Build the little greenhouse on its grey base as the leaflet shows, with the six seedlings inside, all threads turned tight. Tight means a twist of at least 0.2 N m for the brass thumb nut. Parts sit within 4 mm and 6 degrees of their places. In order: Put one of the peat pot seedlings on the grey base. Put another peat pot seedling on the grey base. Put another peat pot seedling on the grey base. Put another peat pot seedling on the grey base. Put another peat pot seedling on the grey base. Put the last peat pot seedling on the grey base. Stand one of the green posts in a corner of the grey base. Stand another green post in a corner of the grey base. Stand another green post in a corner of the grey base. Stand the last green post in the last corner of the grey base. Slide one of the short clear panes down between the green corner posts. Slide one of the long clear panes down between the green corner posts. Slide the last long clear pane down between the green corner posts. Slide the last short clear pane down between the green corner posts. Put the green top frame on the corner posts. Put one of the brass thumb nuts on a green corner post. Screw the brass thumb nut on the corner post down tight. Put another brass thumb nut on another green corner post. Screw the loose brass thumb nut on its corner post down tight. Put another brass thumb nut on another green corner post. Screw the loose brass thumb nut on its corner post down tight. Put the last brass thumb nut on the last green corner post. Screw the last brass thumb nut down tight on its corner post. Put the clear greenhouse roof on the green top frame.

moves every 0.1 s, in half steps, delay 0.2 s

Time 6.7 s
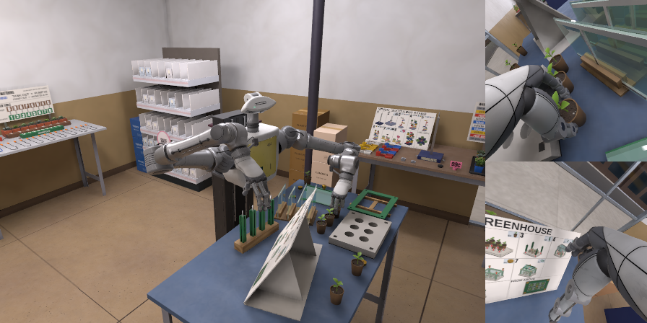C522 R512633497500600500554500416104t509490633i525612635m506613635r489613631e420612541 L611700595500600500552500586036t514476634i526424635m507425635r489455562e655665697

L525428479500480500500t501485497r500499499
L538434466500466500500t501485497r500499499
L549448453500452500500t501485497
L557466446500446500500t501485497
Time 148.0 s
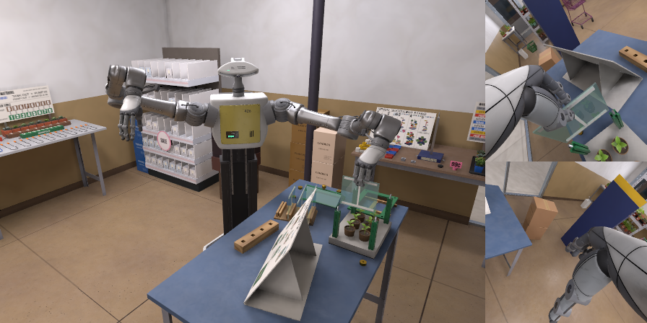C522 R394593566500600500490500400104t509490633i525612635m506613635r489613631e348572657 L613636533494600504570501571000t518454633i523440634m504442631r489456571e630610631

hold
L503514504502500501500
L502530505
L500538504
L500538504
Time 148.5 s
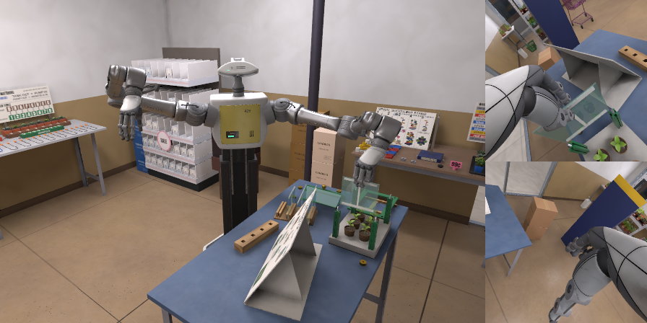C522 R394593566500600500490500400104t509490633i525612635m506613635r489613631e348572657 L613641533494600505570501571000t518454633i523440634m504442631r489456571e629611631

L501536503
L501530503
L500518504
hold
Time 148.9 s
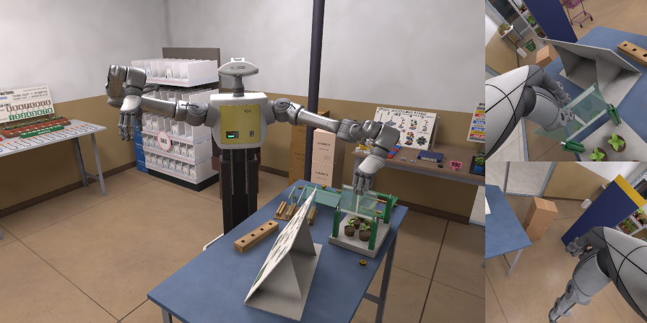C522 R394593566500600500490500400104t509490633i525612635m506613635r489613631e348572657 L613648533494600505570501571000t518454633i523440634m504442631r489456571e630615632

L501498503
hold
L499502502
L499524502e497504496
L499548502501500498500
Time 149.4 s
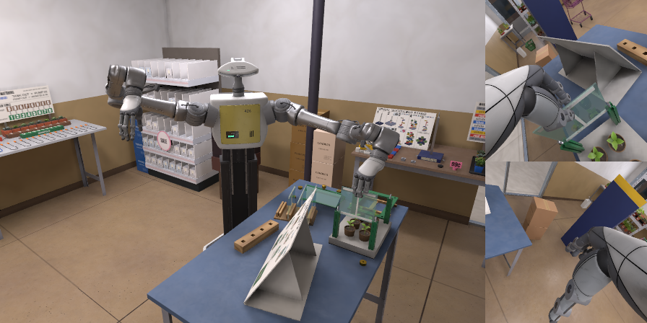C522 R394593566500600500490500400104t509490633i525612635m506613635r489613631e348572657 L613649533494600505570501571000t518454633i523440634m504442631r489456571e630616632

L499562502
L499570502
L501572503
L500572504
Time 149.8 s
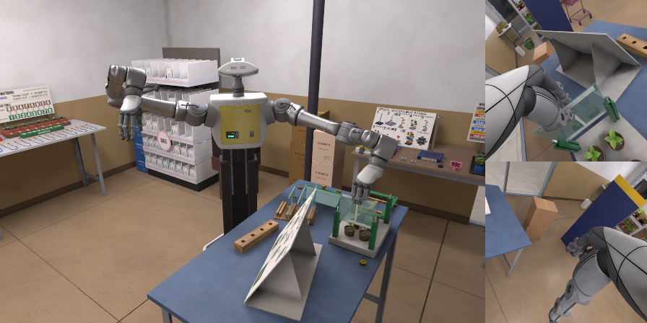C522 R394593566500600500490500400104t509490633i525612635m506613635r489613631e348573657 L613662533495600506570500571000t518454633i523440634m504442631r489456571e629621633

L501564503
L499552502
L498528504
hold
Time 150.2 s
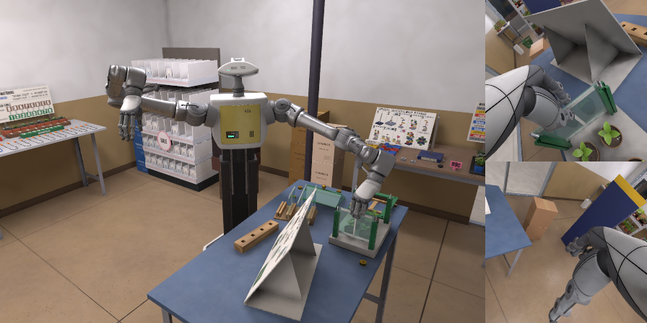C522 R394593566500600500490500400104t509490633i525612635m506613635r489613631e348573657 L613675533495600506570500571000t518454633i523440634m504442631r489456571e627628633

L501498503
hold
hold
Lt504479490i499511495m501509495
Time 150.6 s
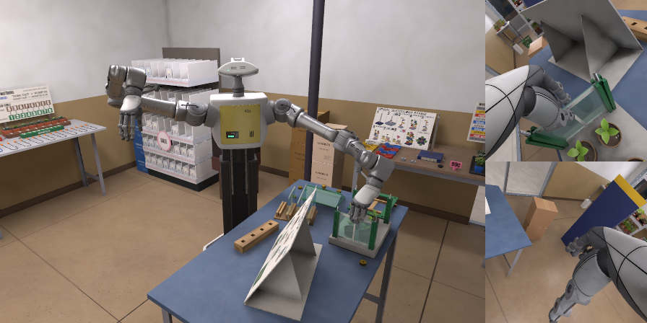C522 R394593566500600500490500400104t509490633i525612635m506613635r489613631e348572657 L613678533495600505570500571000t518454633i523440634m504442631r489456571e627629633

Lt501493498i500504499m500503499
Lt500501500i500499500m500499500
hold
Li500499500
L501496503t500500499i500499500m500499500
L499478502t500502500i500497500m499497500
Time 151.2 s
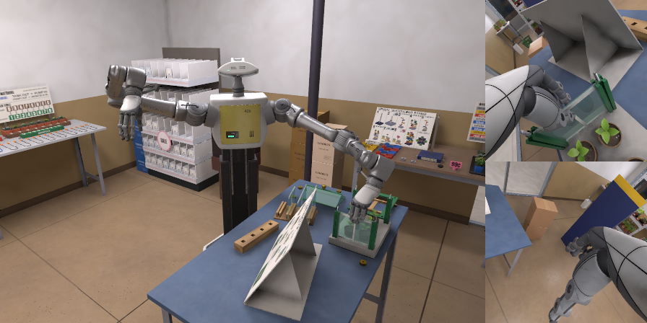C522 R394593566500600500490500400104t509490633i525612635m506613635r489613631e348573657 L613677533495600505570500571001t518456633i524438634m504441632r489456571e627629633

L499456502t500503500i500496500m499496500
L501432503i500498500m500498500
L500422504t499504500i500499500m501498501
L498432504t499506501i501499501m502497502
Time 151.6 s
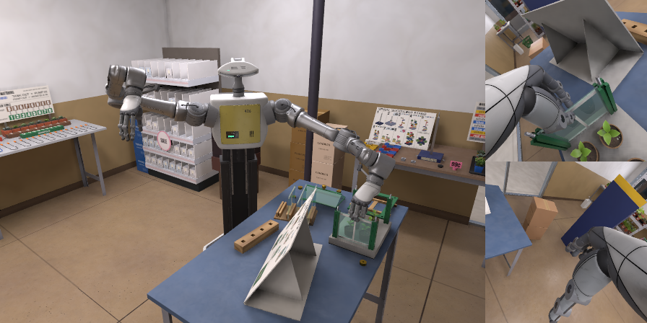C522 R394593566500600500490500400104t509490633i525612635m506613635r489613631e348573657 L613669533495600505570500571007t517459633i524434634m504437632r489456571e628625633

L501452503t499506501m502497502
L502474501t499505501i502499501m502497502
hold
Li501499500m501498501
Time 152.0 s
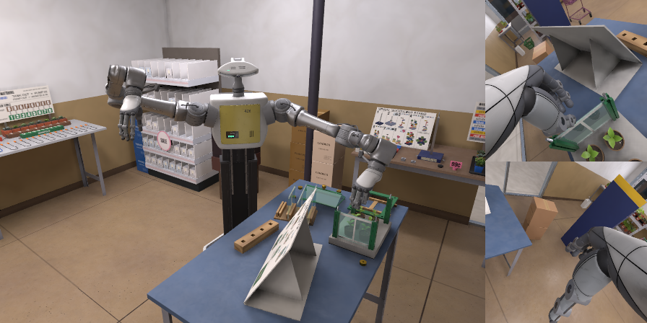C522 R394593566500600500490500400104t509490633i525612635m506613635r489613631e348573657 L613658533495600505570500571015t516465634i525433635m506434634r489456571e629620633

hold
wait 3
L500500504
hold
hold
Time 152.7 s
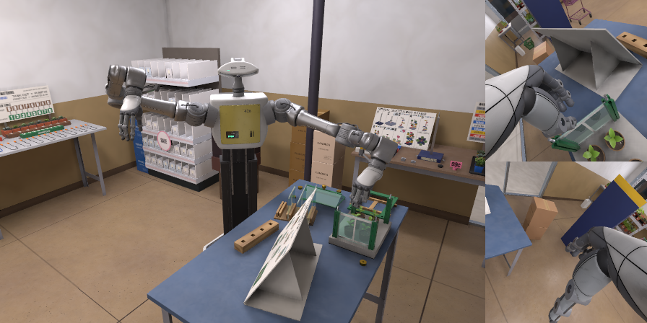C522 R394593566500600500490500400104t509490633i525612635m506613635r489613631e348573657 L613659533495600505570500571017t516466634i526432635m507432635r489456571e629620633

hold
B499501503
L499498502 B496503512
B492505525
B487508538
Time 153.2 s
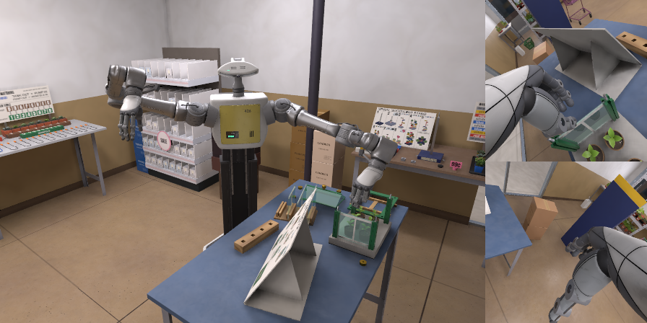C522 R396593564501600500492500400104t509490633i525612635m506613635r489613631e349572656 L616659536495600505569500572017t516466634i526432635m507432635r489456571e631620636

B483510549
B480512558
B478513566
B476514572
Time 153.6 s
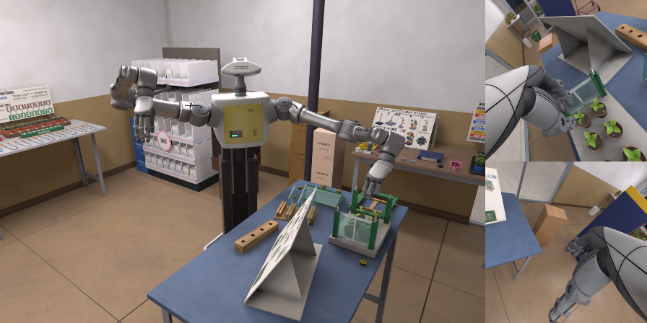C522 R416593560500600500504500400104t509490633i525612635m506613635r489613631e361572643 L638659558494600505560500580017t516466634i526432635m507432635r489456571e643620663

B475515575
B474515575
B475515574
B477514569
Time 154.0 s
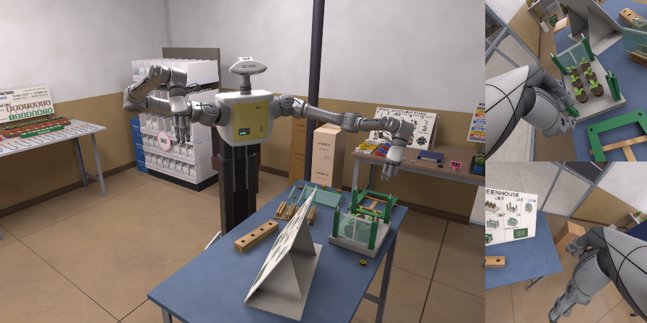C522 R455593558500600500525500403104t509490633i525612635m506613635r489613631e383572627 L672659604493600503541500591017t516466634i526432635m507432635r489456571e653620709

B479512562
B482511553
B486509542
B490506530
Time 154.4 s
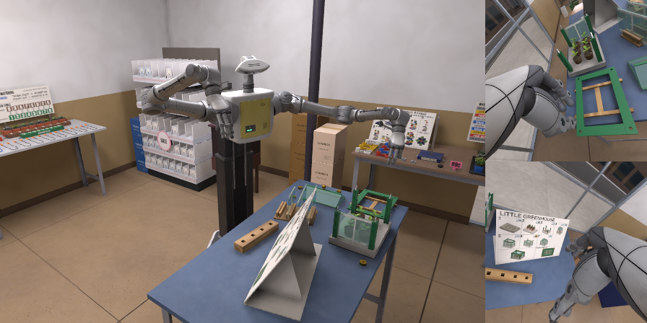C522 R490592565500600500544500410104t509490633i525612635m506613635r489613631e405573617 L693659652492600501522500597017t516466634i526432635m507432635r489456571e654620748

B494503517
B499502508
B501504511
B502508523
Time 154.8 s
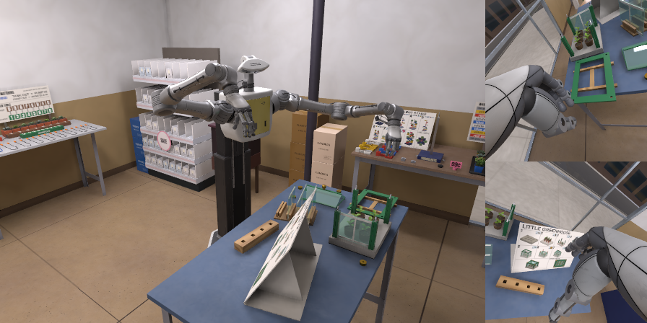C522 R503592569500600500551500414104t509490633i525612635m506613635r489613631e412573615 L699659672492600501515500599018t516466634i526432635m507432635r489456571e653621761

B503512536
B504516548
B505519558
B505522565
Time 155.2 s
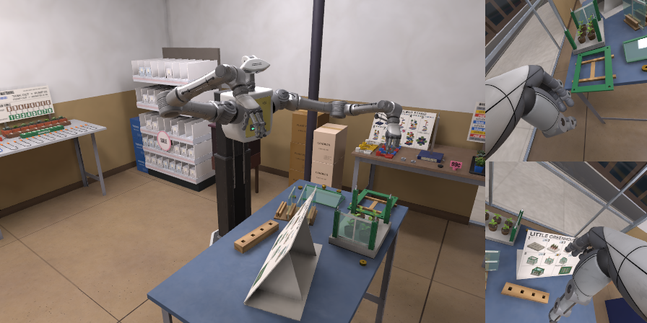C522 R520593570500600501558500418104t509490633i525612635m506613635r489613631e430573609 L707658690493600501506499600018t516466634i526432635m507432635r489456571e654620779

B505524570
B505525574
B506525576
B505524574
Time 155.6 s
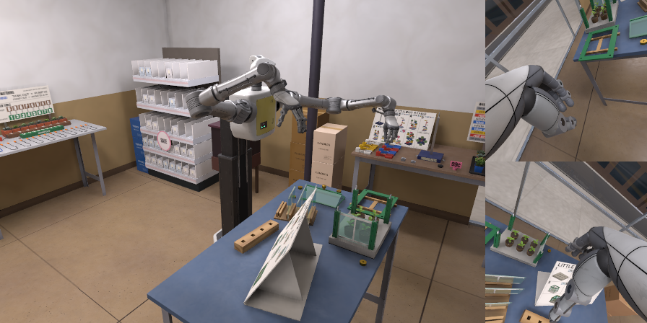C522 R563593583500600501573500432104t509490633i525612635m506613635r489613631e468572603 L722659738493600499486500599018t516466634i526432635m507432635r489456571e652620816

B505523569
B505521562
B504518553
B503514542
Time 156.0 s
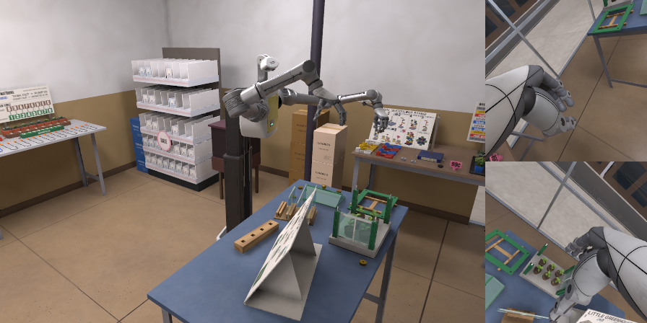C522 R604593607500600500586500449104t509490633i525612635m506613635r489613631e506572604 L726659792493600497465500594018t516466634i526432635m507432635r489456571e641620852

B502510530
B502506518
hold
hold
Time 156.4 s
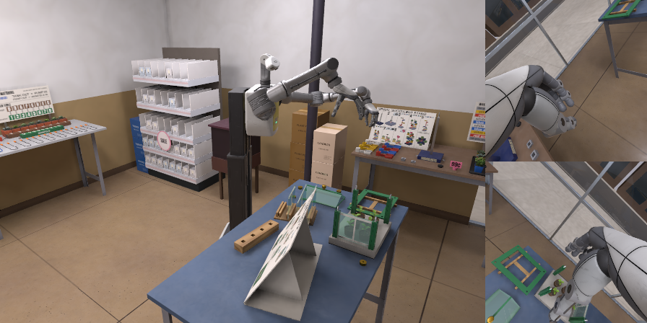C522 R624592624500600500592500460104t509490633i525612635m506613635r489613631e523572608 L724659821493600496454500589018t516466634i526432635m507432635r489456571e634620867

hold
hold
hold
hold
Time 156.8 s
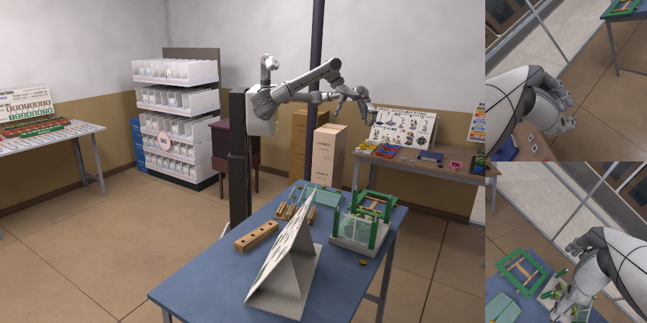C522 R625593623500600500592500460104t509490633i525612635m506613635r489613631e524573608 L724658821493600497454500589018t516466634i526432635m507432635r489456571e634620867

hold
hold
hold
Rr500499500
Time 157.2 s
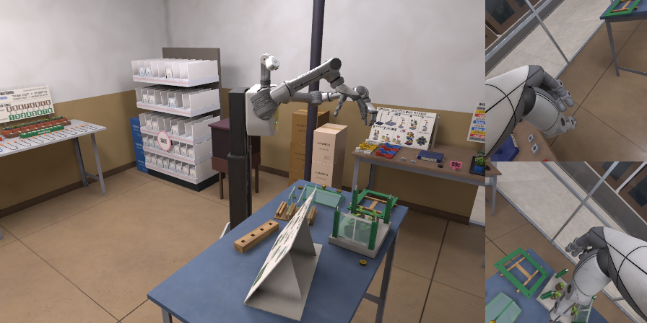C522 R625593623500600500592500460104t509490633i525612635m506613635r489613631e524573608 L724659821493600497454500589018t516466634i526432635m507432635r489456571e634620867

Rr499481501
Ri501500500r499449488
Rr500433456
Rr501451446
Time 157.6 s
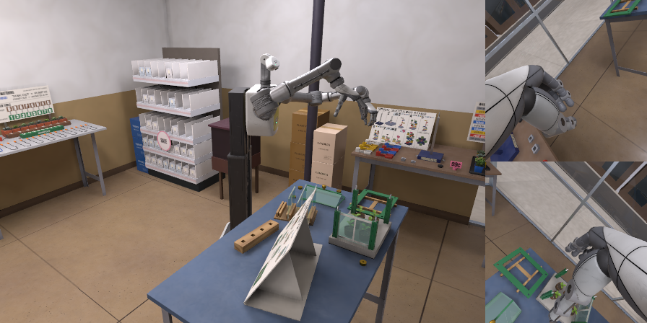C522 R625593623500600500592500460104t509490633i525612635m506613635r488602632e523573608 L724659821493600497454500589018t516466634i526432635m507432635r489456571e634620867

Rr502480457
hold
Rr501499493
R500498500501502498500r500501495
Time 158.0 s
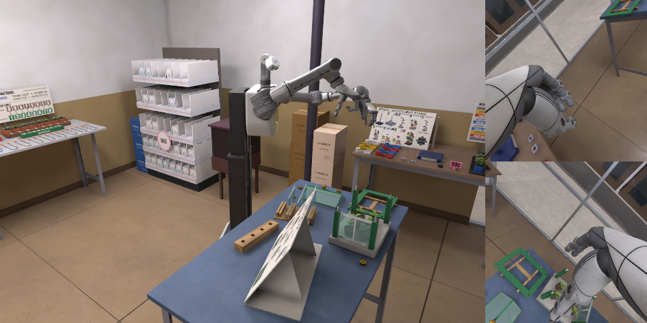C522 R625593623500600500592500460104t509490633i526612635m506613635r489542577e523573608 L724659821493600497454500589018t516466634i526432635m507432635r489456571e634620867

R518500496517508489500
R540500492536518474500
R558492485553528462500
R567480481567536454500
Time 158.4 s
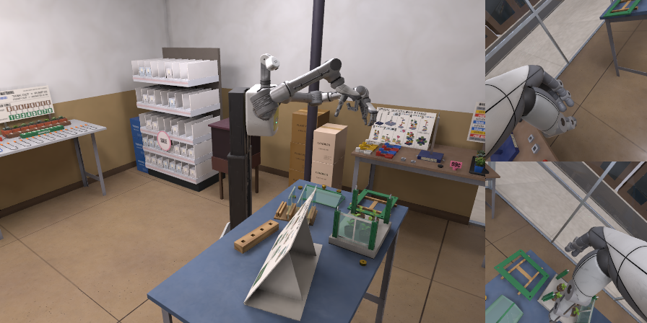C522 R628593623506599509590499456104t509490633i526612635m506613635r489543572e522573608 L724659821493600497454500589018t516466634i526432635m507432635r489456571e634620867

R568466474576540449500
R565452471581542448500
R558442463586542448500
R548438455588542449500
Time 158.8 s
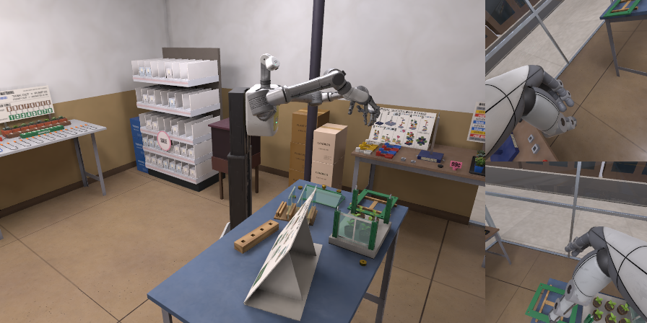C522 R646585619549570552571502430104t509490633i526612635m506613635r489543572e519573608 L724659821493600497454500589018t516466634i526432635m507432635r489456571e634620867

R536436444589542451500
R524438436592540453500
R512448425593538456500
R499462416592536458500
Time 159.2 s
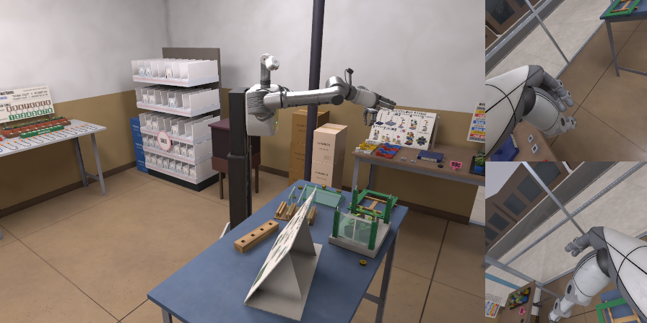C522 R656571610578516560556527421104t509490633i526612635m506613635r489543572e517574608 L724659821493600497454500589018t516466634i526432635m507432635r489456571e634620867

R487476408594536459500
R477490402596536460500
R465508398597534461500
R456526398596534462500
